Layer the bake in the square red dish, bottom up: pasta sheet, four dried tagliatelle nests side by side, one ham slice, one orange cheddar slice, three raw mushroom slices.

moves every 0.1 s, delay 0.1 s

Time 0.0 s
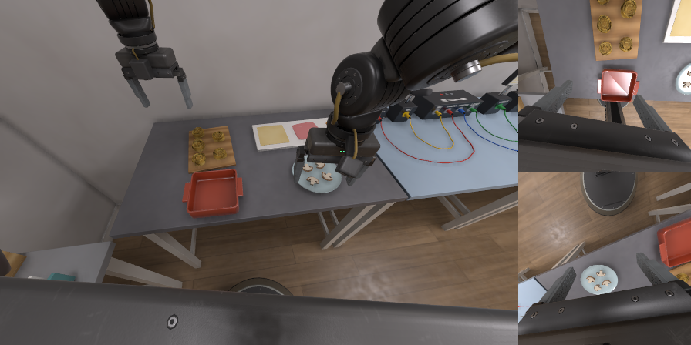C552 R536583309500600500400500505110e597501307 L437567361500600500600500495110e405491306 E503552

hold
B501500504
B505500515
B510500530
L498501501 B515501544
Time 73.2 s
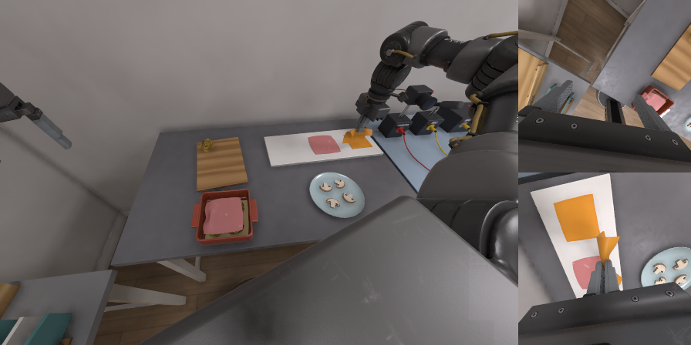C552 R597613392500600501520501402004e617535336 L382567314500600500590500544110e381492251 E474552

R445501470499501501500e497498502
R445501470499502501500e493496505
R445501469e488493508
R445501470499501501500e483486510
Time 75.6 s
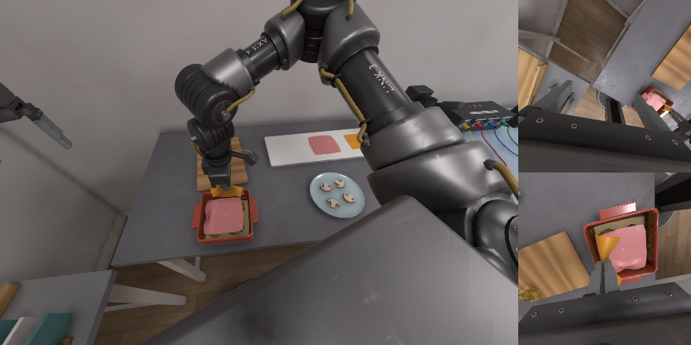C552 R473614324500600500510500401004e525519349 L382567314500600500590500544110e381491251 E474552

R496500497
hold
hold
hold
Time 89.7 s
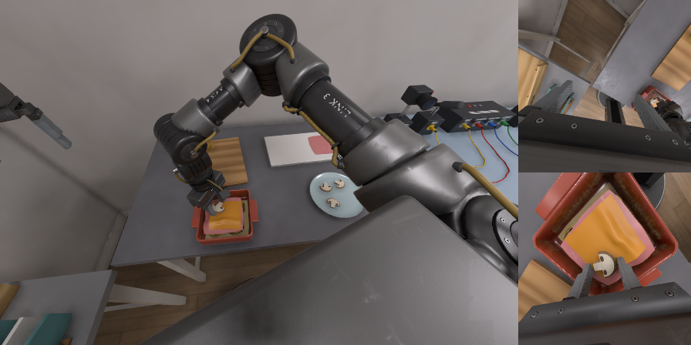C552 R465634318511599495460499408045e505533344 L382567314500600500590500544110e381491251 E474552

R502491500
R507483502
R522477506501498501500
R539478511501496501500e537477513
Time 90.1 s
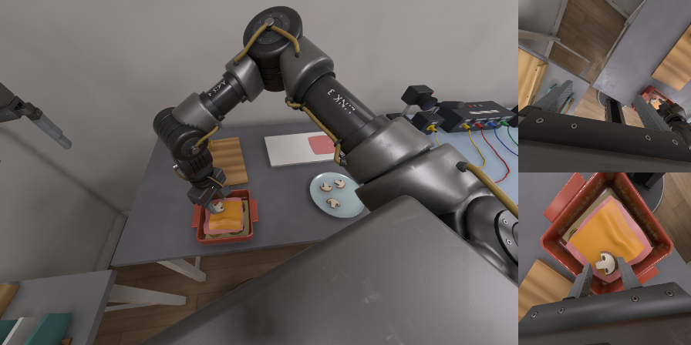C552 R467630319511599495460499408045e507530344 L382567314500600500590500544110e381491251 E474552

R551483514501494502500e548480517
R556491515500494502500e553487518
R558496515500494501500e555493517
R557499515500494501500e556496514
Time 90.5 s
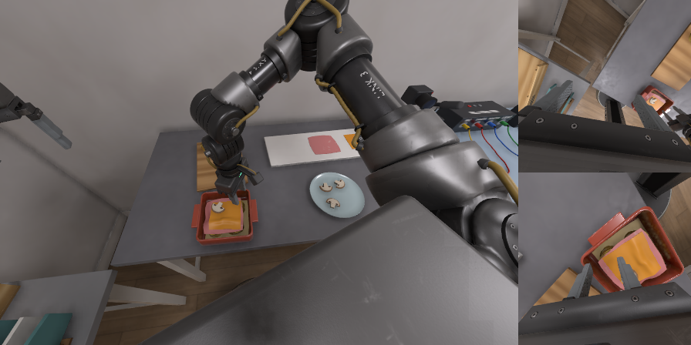C552 R486624324508600497467499406045e524523350 L382567314500600500590500544110e381491251 E474552

R557499515500494501500e559498512
R557500515500494502500e563501509
R557500515501494502500e563500504
R557500515501494501500
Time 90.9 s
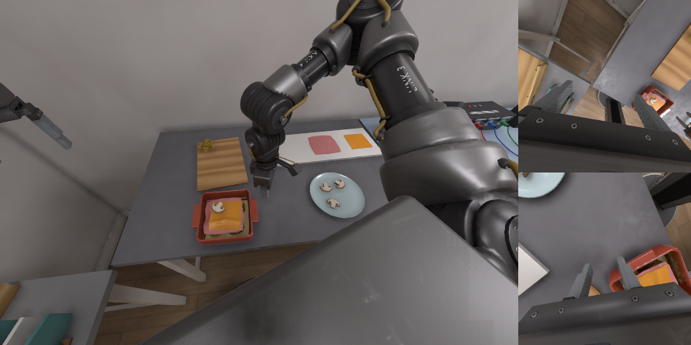C552 R509624330506600497475499403045e548522355 L382567314500600500590500544110e381491251 E474552

R557500515501494501500
R557500515500494501500
R557500515500494502500
R557500514501494502500
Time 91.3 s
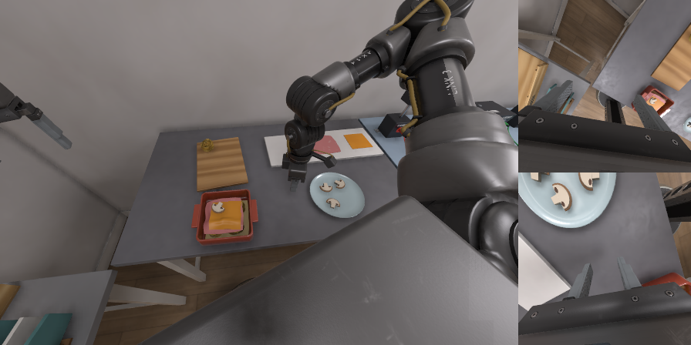C552 R532624336504600498484499401045e576524354 L382567314500600500590500544110e381491251 E474552

R558502514501494502500e573515471
R556506514501494501500
R552515514501494501500
R545523512501495501500
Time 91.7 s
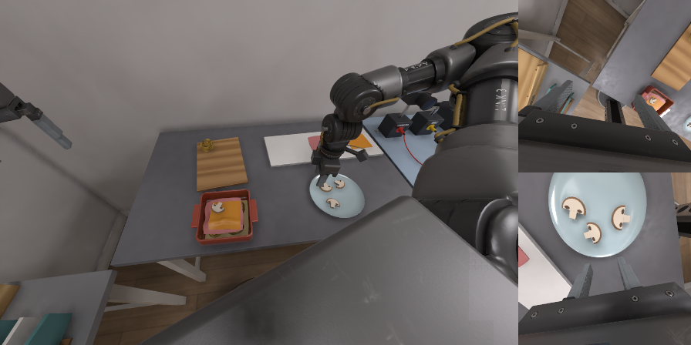C552 R554625342501600500492500400045e606531343 L382567314500600500590500544110e381491251 E474552

R530526508500497500500
R515523505e512520494
R503514502
hold
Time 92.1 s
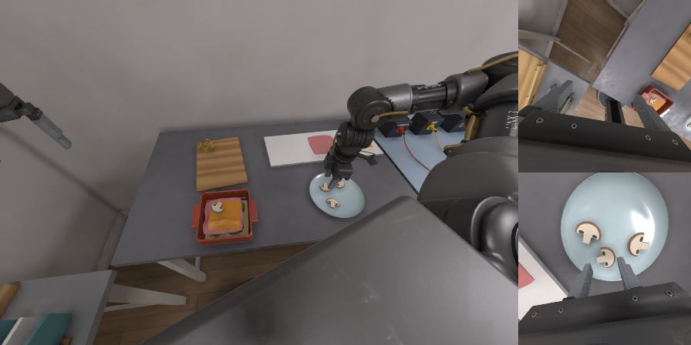C552 R564635345500600499496499400045e619541335 L382567314500600500590500544110e381491251 E474552

R499500500
hold
hold
hold
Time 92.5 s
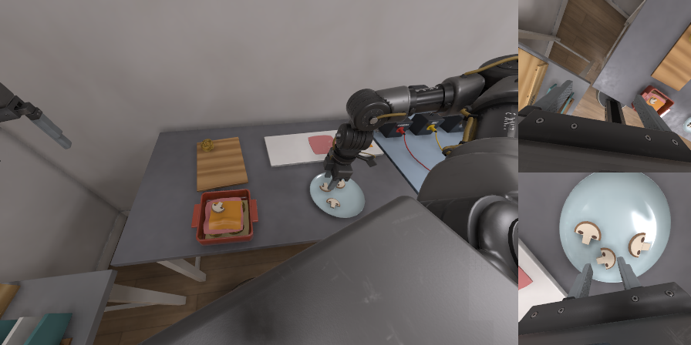C552 R565635345500600500496500400045e619542336 L382567314500600500590500544110e381491251 E474552

R499504500
R498509500500499500500
R498514500
R499516500e499513503
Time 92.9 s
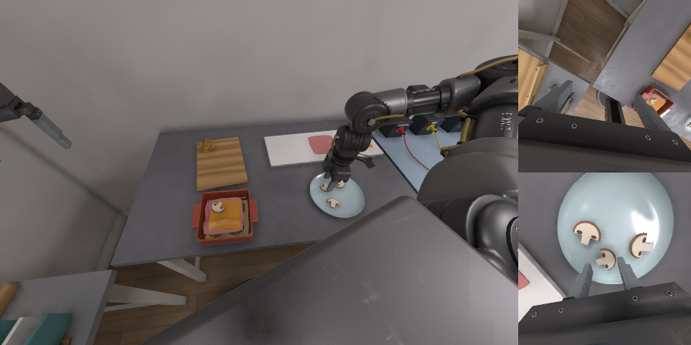C552 R564637345500600500496500400045e618543336 L382567314500600500590500544110e381491251 E474552

R499514500
R500510500
R500505500
hold
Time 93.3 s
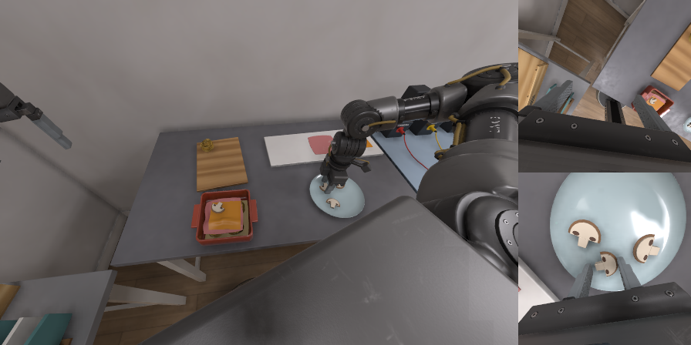C552 R564643345500600500497500400045e617547337 L382567314500600500590500544110e381491251 E474552

hold
R500499500501500500497
R500500500501500500496
R500500500
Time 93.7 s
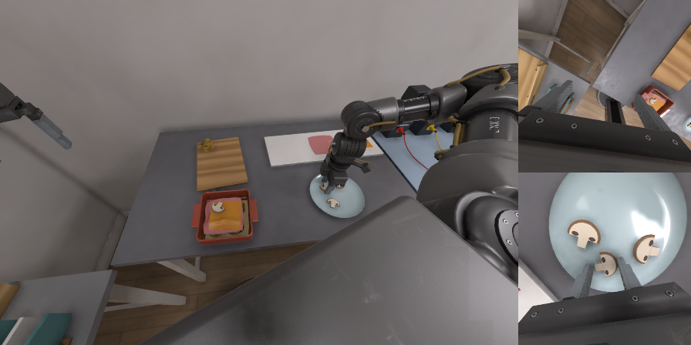C552 R564643345500600500497500400045e618547337 L382567314500600500590500544110e381491251 E474552

hold
R500499500500500500497
hold
R500500500500500500497
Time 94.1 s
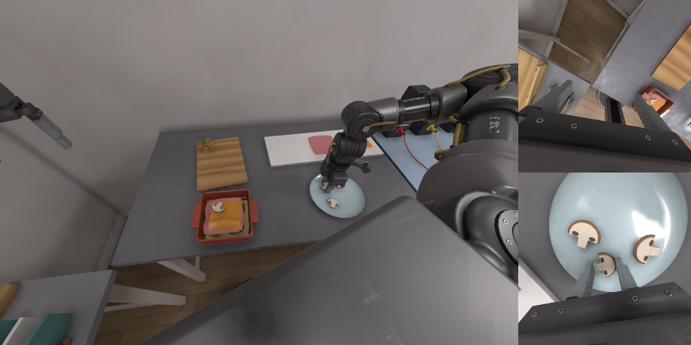C552 R564643345500600500497500400038e618547337 L382567314500600500590500544110e381491251 E474552

hold
hold
hold
R500491500500500500497
R499480499500500500496
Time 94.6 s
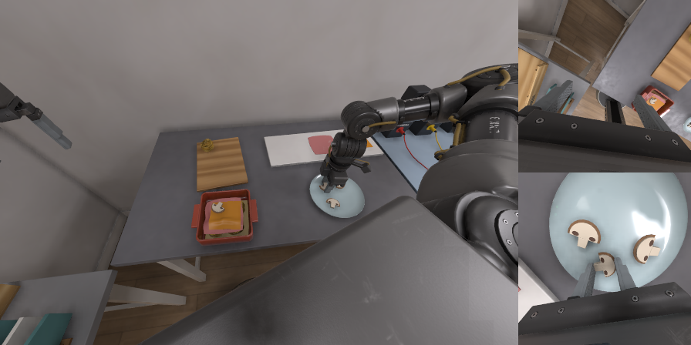C552 R564643345500600500497500400035e618547337 L382567314500600500590500544110e381491251 E474552

R491466497500499500500
R481458493499497500500
R466462489499495500500e472472518
R454474485500494500500e455472528
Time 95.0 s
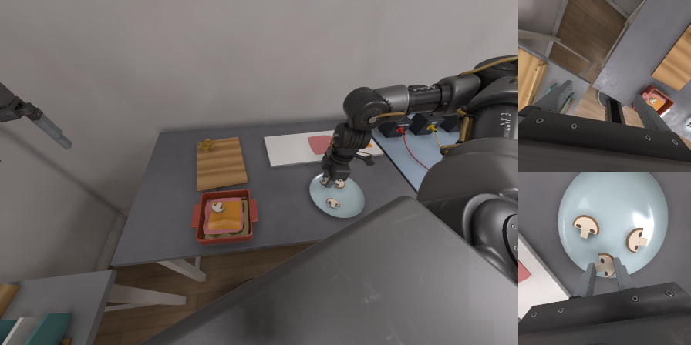C552 R560631344500600500498500400032e617542337 L382567314500600500590500544110e381491251 E474552

R446488482500493500500e440477534
R443497481499492500500e432482533
R443501481499492500500
R444502481500492500500
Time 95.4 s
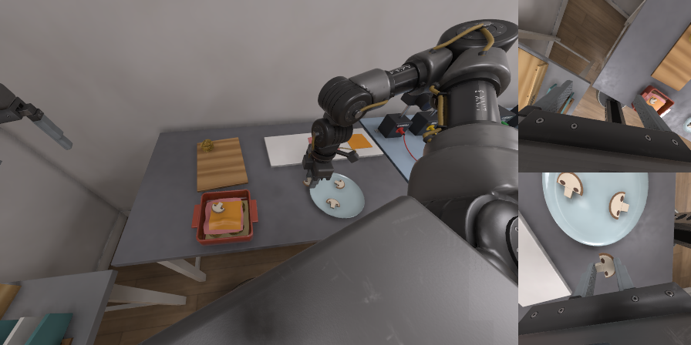C552 R541625337500600500508500400032e595533350 L382567314500600500590500544110e381492251 E474552

R444502481500493501500
R443503480500493501500
R444503481499492501500e429497505
R443502481500492500500
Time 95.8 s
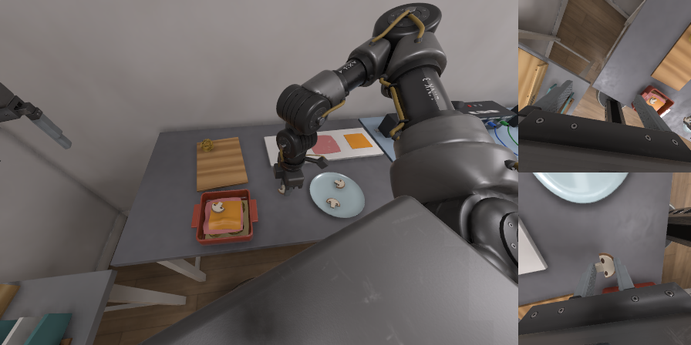C552 R519625330500600500517500402032e566530357 L382567314500600500590500544110e381491251 E474552

R444502482500492500500
R444502481500493501500
R445502482500493501500
R447502482500493501500
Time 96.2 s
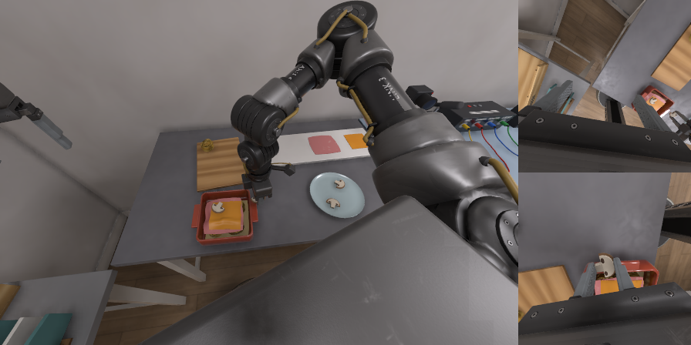C552 R496627322500600500528500404032e538530356 L382567314500600500590500544110e381491251 E474552

R458502486500494500500e458501487
R471501490500496500500e471499489
R486501496
R496500498500499501500
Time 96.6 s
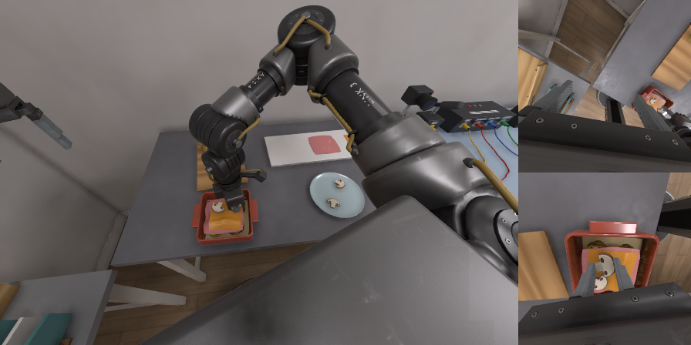C552 R479627317501600500536500407032e521530351 L382567314500600500590500544110e381491251 E474552

R501500500
hold
hold
hold
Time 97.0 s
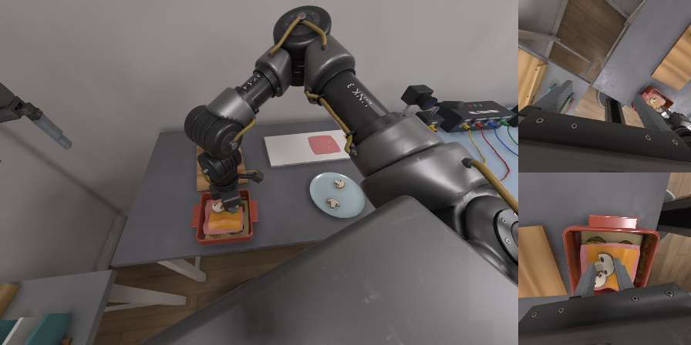C552 R478627316500600500536500407032e519531351 L382567314500600500590500544110e381491251 E474552

R500507500
R500515500
R501517500
R500514500
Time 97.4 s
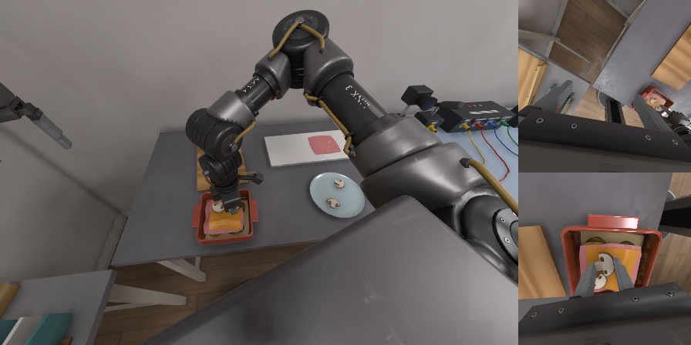C552 R478630316500600500536500407032e519533351 L382567314500600500590500544110e381491251 E474552

R500508500
R500504500500500500513
R500500500
hold
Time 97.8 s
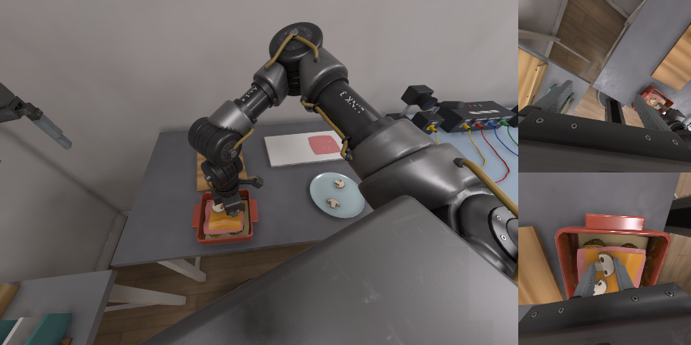C552 R478634316500600500536500407033e519536351 L382567314500600500590500544110e381491251 E474552

hold
hold
hold
R502491500
R507482502500499500500
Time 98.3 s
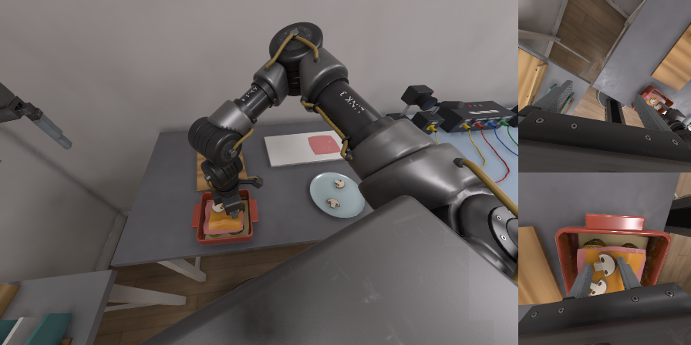C552 R478634316500600500536500407045e519536351 L382567314500600500590500544110e381491251 E474552

R522476507500497500500
R539478513500494500500e542478509
R552484517500493500500
R557491519500492500500
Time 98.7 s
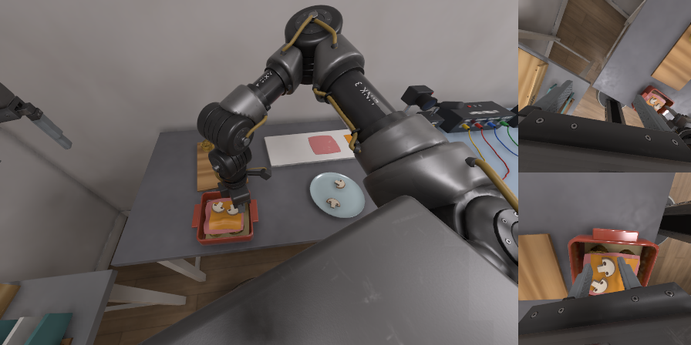C552 R486626319500600500540500408045e528529353 L382567314500600500590500544110e381491251 E474552

R558496518499492500500
R558499518500492499500
R557500518500492499500e568502501
R557500519500491499500e569502495
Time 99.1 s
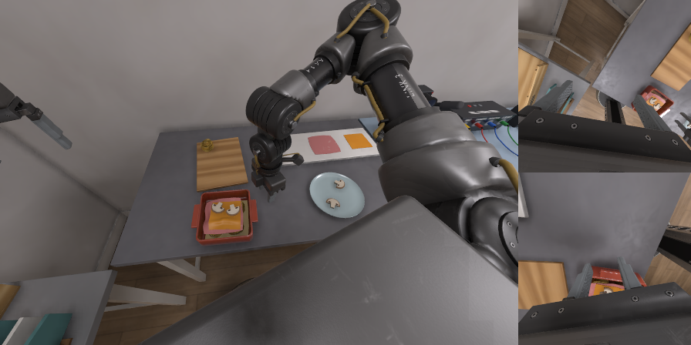C552 R508624326499600500550500413045e553528357 L382567314500600500590500544110e381491251 E474552

R557500519500491500500
R557500518500492500500
R558500519500492500500
R558500518500492499500
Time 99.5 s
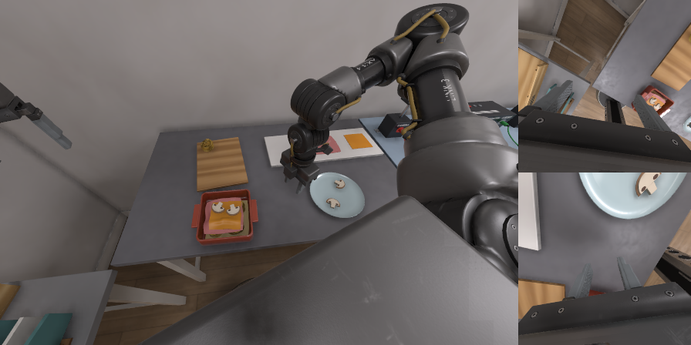C552 R531624334499600500560500420045e583530354 L382567314500600500590500544110e381491251 E474552

R558500518501492499500
R557500518501492499500e563514463
R556502519500491499500
R555505519500491500500
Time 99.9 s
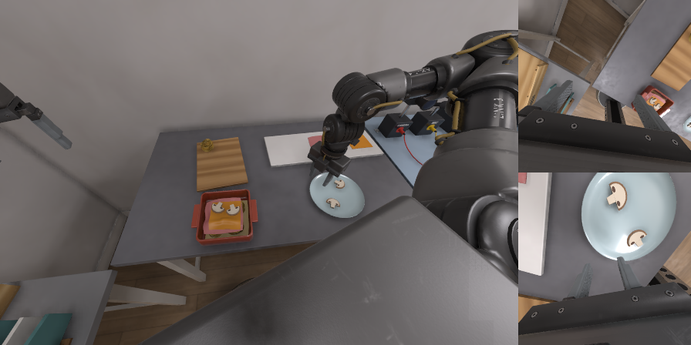C552 R554624341500600500568500427045e611537341 L382567314500600500590500544110e381491251 E474552

R553514518500492500500
R548523516501494499500
R532527511501496499500
R515524506501498499500
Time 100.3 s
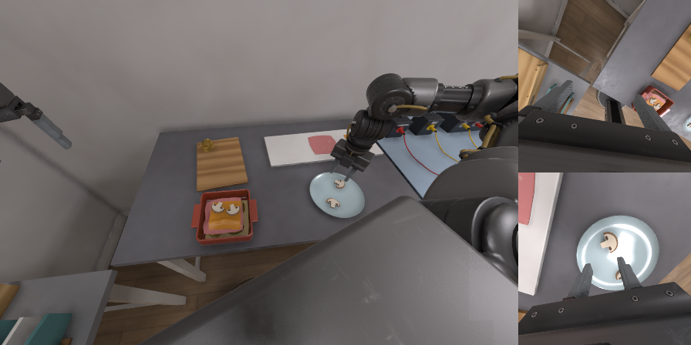C552 R574629348499600499576500435045e628547326 L382567314500600500590500544110e381491251 E474552

R504514503
hold
hold
hold
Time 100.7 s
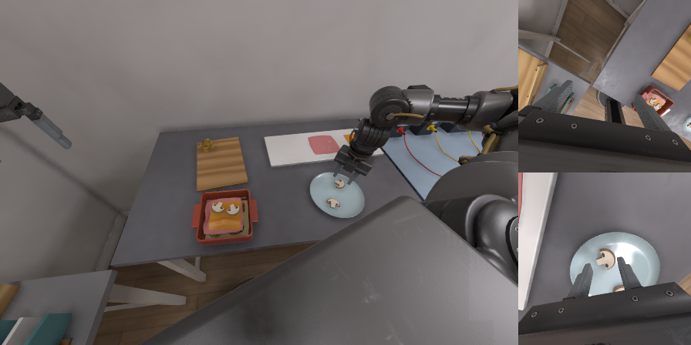C552 R579635349500600500577500436045e630549324 L382567314500600500590500544110e381491251 E474552

hold
R499503500500498500500
R498507499500496500500
R498513498500495500500
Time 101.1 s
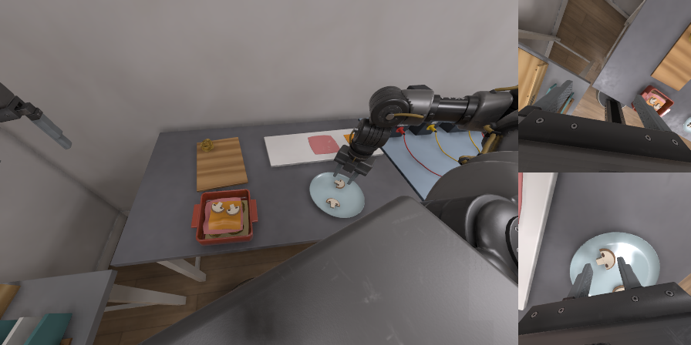C552 R578636349500600500577500437045e630549325 L382567314500600500590500544110e381491251 E474552

R498516499500494500500
R499515499
R499511500
R500506500
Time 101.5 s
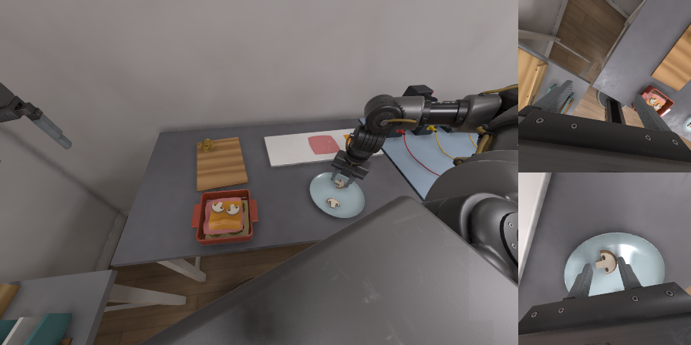C552 R578641349500600500582500442045e629550326 L382567314500600500590500544110e381491251 E474552

hold
hold
R500500499500500500497
R500500500500500500496
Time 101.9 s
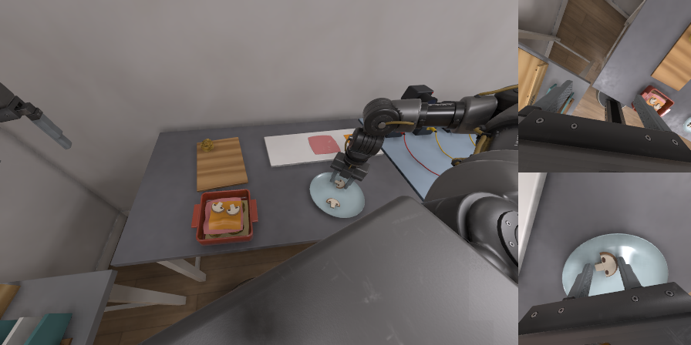C552 R578643349500600500582500442045e629551326 L382567314500600500590500544110e381491251 E474552

hold
R500499500500500500497
hold
R500500500500500500497
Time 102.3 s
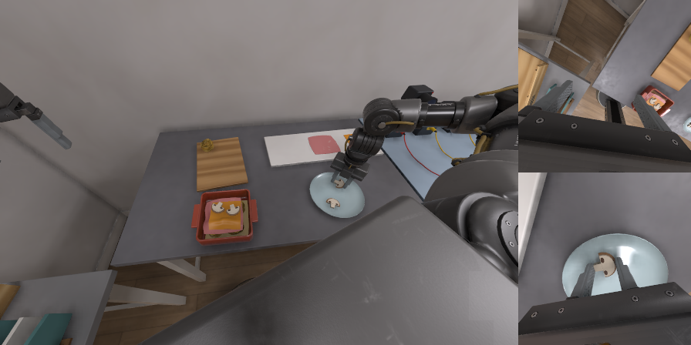C552 R578643349500600500582500442038e629551326 L382567314500600500590500544110e381491251 E474552

R500500500
hold
hold
hold
R500491500
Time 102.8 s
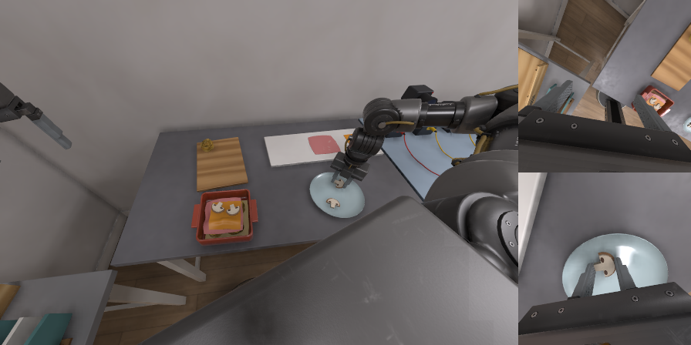C552 R578643349500600500582500442035e629551326 L382567314500600500590500544110e381491251 E474552

R498480499
R490465496e500487500
R480457492500499500497
R466462487500498499496
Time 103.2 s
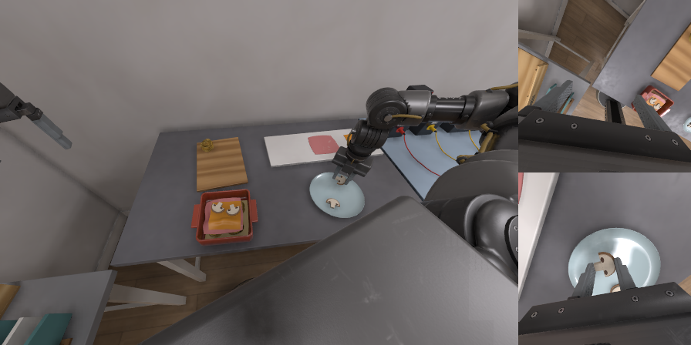C552 R575633348499600500582500442035e629549326 L382567314500600500590500544110e381492251 E474552

R454475482500497499500
R446488480500497500500e455473538
R444496478499497500500
R452500480499497500500
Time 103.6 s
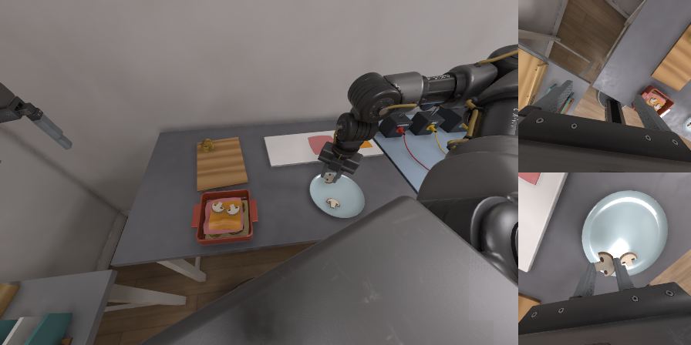C552 R558624341500600501584500445032e618539336 L382567314500600500590500544110e381491251 E474552

R460502483e451483528
R465502486499498501500e446461519
R465501486500498501500e426434511
R462500486500498501500e412431503
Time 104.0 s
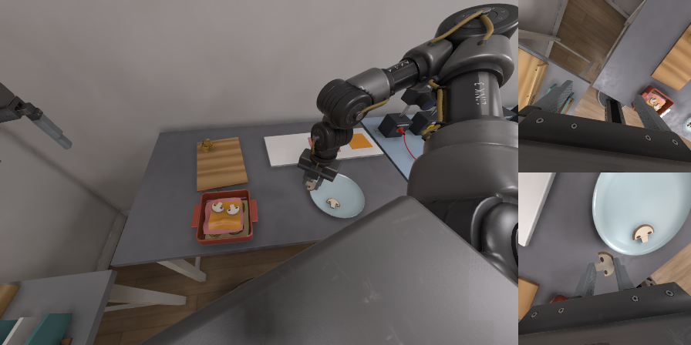C552 R542625334500600500586499448032e595529348 L382567314500600500590500544110e381491251 E474552

R458500484500498500500e414452501
R452500482500498500500e428486505
R447502479500497501500e439510510
R445503478499497501500e444521511
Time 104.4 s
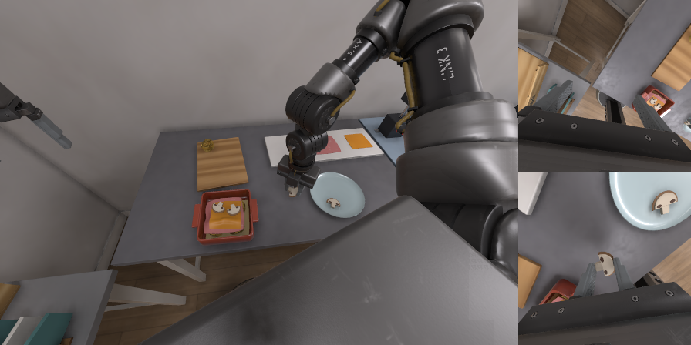C552 R525625328501600501587499450032e564510350 L382567314500600500590500544110e382491251 E474552

R444503478499497501500e440517503
R443502477500497500500e437508496
R442501477500497500500e436502487
R442501477500497500500
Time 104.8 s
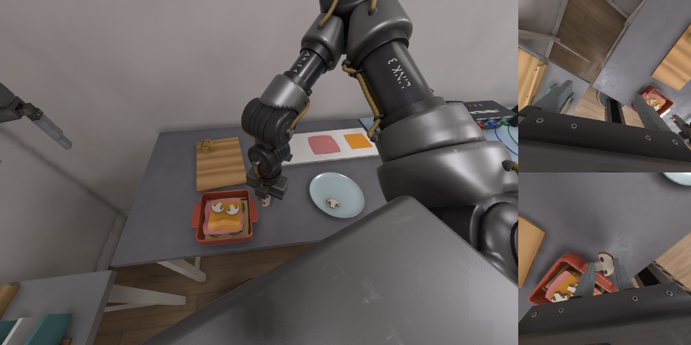C552 R502626319501600500589499454032e539516351 L382567314500600500590500544110e381491251 E474552

R444501478500497501500
R446502478500497501500
R447502479500497501500e453504477
R457502483e463503480
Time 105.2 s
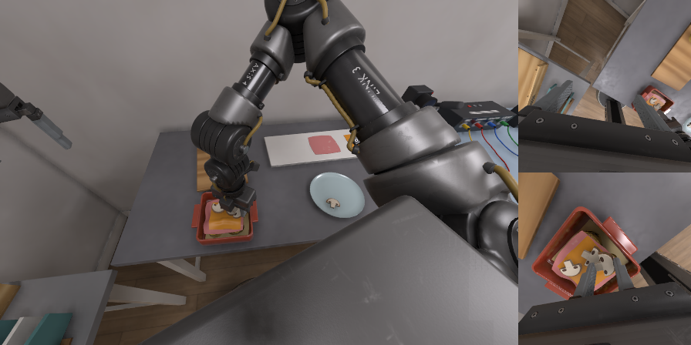C552 R480627310501600500591499458032e516517344 L382567314500600500590500544110e381491251 E474552

R468501487500498501500
R484500493
R495500498
hold
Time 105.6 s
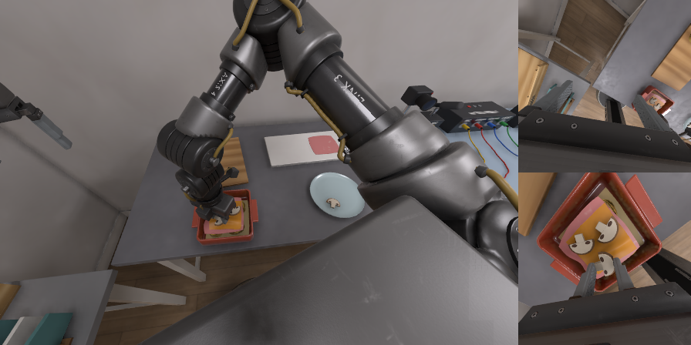C552 R469627306500600500592500460032e505519338 L382567314500600500590500544110e381491251 E474552

hold
hold
hold
R500508500
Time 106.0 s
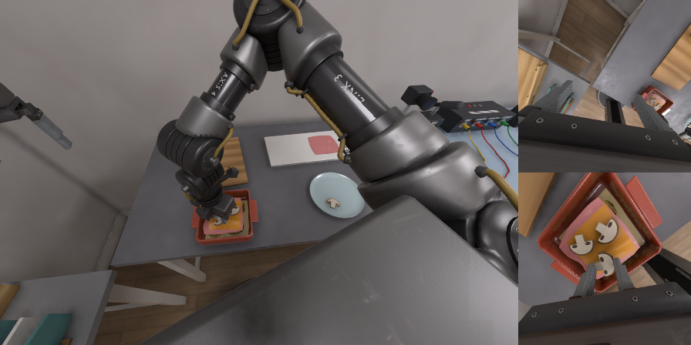C552 R469627306500600500592500460032e505519338 L382567314500600500590500544110e381491251 E474552

R501515500
R501517500
R500513500
R500508499
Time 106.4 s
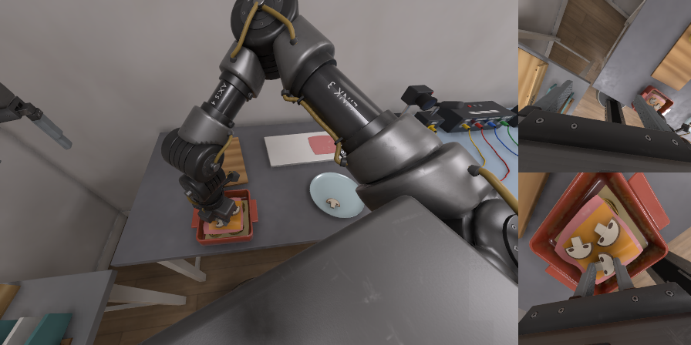C552 R469633306500600500592500460032e503522339 L382567314500600500590500544110e381491251 E474552

R500503500500500500514
hold
hold
hold
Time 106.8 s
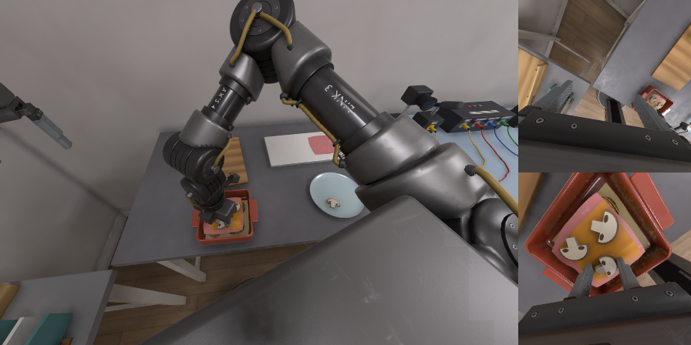C552 R469634306500600500592500460046e503524339 L382567314500600500590500544110e381491251 E474552

hold
hold
R501491500
R505482503
R517475514e524474504
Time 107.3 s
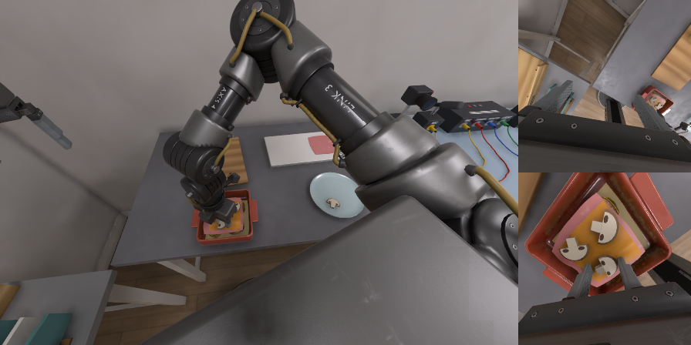C552 R469633306500600500592500460046e503524339 L382567314500600500590500544110e381491251 E474552

R531474524e540474512
R541479532e552479518
R546485536
R547490538
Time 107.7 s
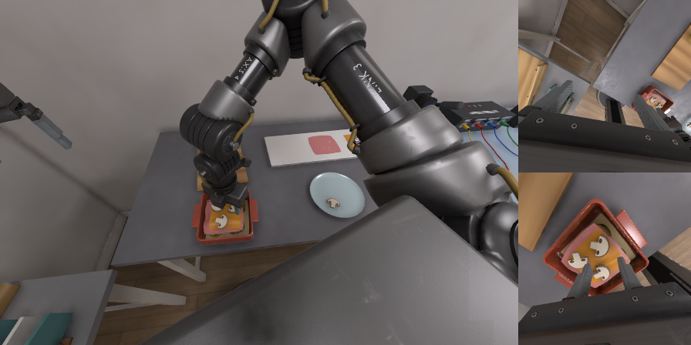C552 R480623314500600500592500460046e517514344 L382567314500600500590500544110e381491251 E474552

R547493537
R547494537
R547494536e564505511
R547494537e566509508
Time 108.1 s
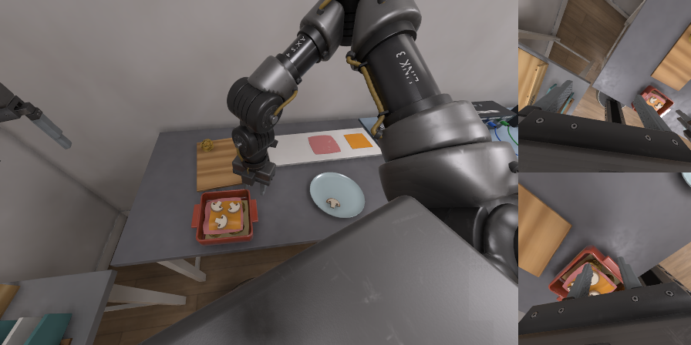C552 R498620329499600500592500460046e542512350 L382567314500600500590500544110e381491251 E474552

R547495537e567517506
R546495537e565517501
R544495535e559516497
R535496528e544514495
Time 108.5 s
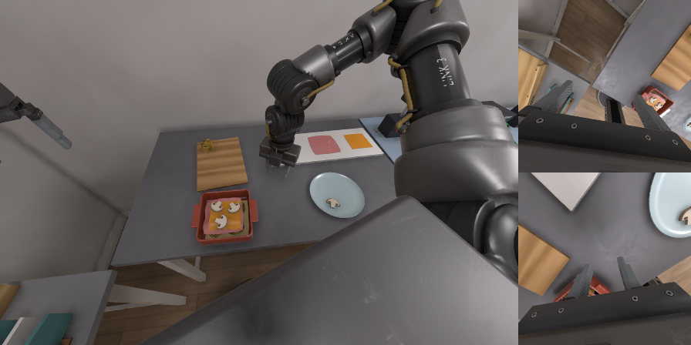C552 R516618344500600499592500460046e569518353 L382567314500600500590500544110e381491251 E474552

R524497519e529511496
R512498509
hold
hold
